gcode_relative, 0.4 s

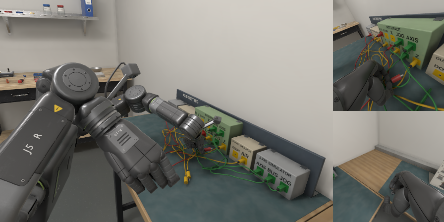R 443 -313 272, 40 27 -88, 56 -83 0, 13, tips 17 27 106, 17 67 107, 6 43 74, -10 41 66, -22 39 59. L 667 143 36, 37 2 -93, 5 -100 0, 0, tips 18 -36 107, 19 -49 108, 7 -45 63, -10 -43 56, -22 -42 51. Base. Camera 407 -646 531, 12 93 -35, 99 -12 2

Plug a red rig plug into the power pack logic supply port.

T1 G91 G1 X-0.4 Y-0.2 Z0.1 A0.0 B0.0 C0.0 S12.5
T2 G91 G1 X0.0 Y0.0 Z0.0 A0.0 B0.0 C0.0 S0.5
